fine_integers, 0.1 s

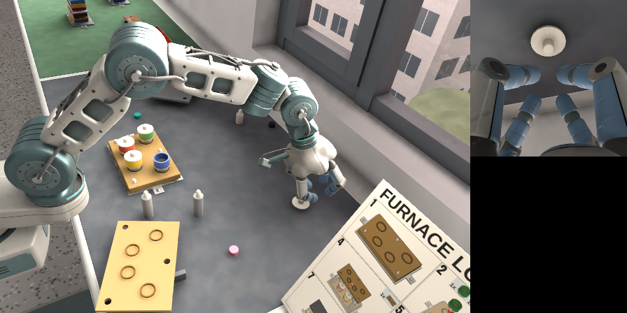R 748 -233 58, 37 -10 -92, 84 46 29, 34, tips 0 -26 158, 27 0 157, 0 26 158, -26 0 157. Base. Camera 245 -673 667, 40 65 -64, 88 -48 6
74795,-23296,5798,14563,23437,1575,3380,0,-2646,15777,2651,0,15717,0,2634,15751,-2640,0,15722,0,0,0

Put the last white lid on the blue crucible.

73748,-23029,6472,15377,24764,935,3426,0,-2709,15699,2698,0,15702,0,2625,15755,-2686,0,15725,-2,1,-2
